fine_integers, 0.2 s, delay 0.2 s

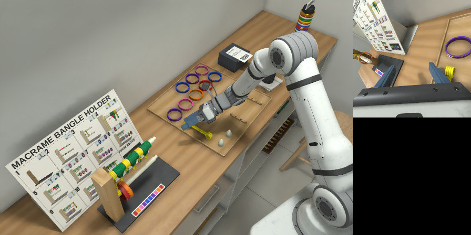R 624 97 97, 30 80 -52, 62 -58 -53, 81. Base. Camera 15 547 1015, 54 -36 -76, -56 -83 0
62419,9677,9724,-21362,-5879,-7326,8069,0,0,0

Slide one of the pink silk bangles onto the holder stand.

69968,2595,8435,-22276,-9014,-8556,8069,-1,3,-1
